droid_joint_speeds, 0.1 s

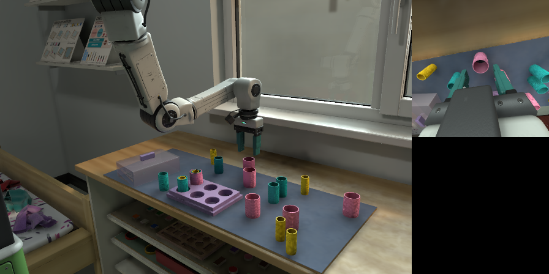R joints -33 20 39 86 -12 -102 -7, 793 -29 105, 0 1 -100, 0 -100 -1, 58. Torso joints 599. Base. Camera -179 -735 549, 69 65 -31, 67 -74 -5

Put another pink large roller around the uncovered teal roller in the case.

[0.01, -0.02, 0.00, -0.01, 0.01, 0.02, 0.00, 0.38, 0.000, 0.000, 0.000, 0.00]
